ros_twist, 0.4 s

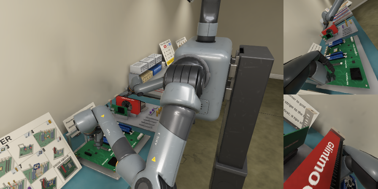R 590 -345 22, 0 -1 -100, 99 -10 0, 0, tips 16 34 123, 24 56 125, 6 44 71, -13 40 62. L 432 171 117, 0 0 -100, -46 89 0, 0, tips 17 -36 124, 24 -56 125, 6 -44 75, -13 -40 67. Base. Camera -33 741 702, 37 -83 -43, -91 -41 0

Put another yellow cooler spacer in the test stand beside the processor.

right_twist: {linear: {x: 0.000, y: 0.000, z: 0.018}, angular: {x: 0.00, y: 0.00, z: 0.00}}
right_gripper: {position: 0.000}
right_thumb: {thumb_x: 0.000, thumb_y: 0.000, thumb_z: 0.000}
right_index: {index_x: 0.000, index_y: 0.000, index_z: 0.000}
right_middle: {middle_x: 0.000, middle_y: 0.000, middle_z: -0.009}
right_ring: {ring_x: 0.000, ring_y: 0.003, ring_z: -0.008}
left_twist: {linear: {x: 0.000, y: 0.000, z: 0.000}, angular: {x: 0.00, y: 0.00, z: 0.00}}
left_gripper: {position: 0.000}
left_thumb: {thumb_x: 0.000, thumb_y: 0.000, thumb_z: 0.000}
left_index: {index_x: 0.000, index_y: 0.000, index_z: 0.000}
left_middle: {middle_x: 0.000, middle_y: 0.000, middle_z: 0.000}
left_ring: {ring_x: 0.000, ring_y: 0.000, ring_z: 0.000}
cmd_vel: {linear: {x: 0.000, y: 0.000}, angular: {z: 0.000}}
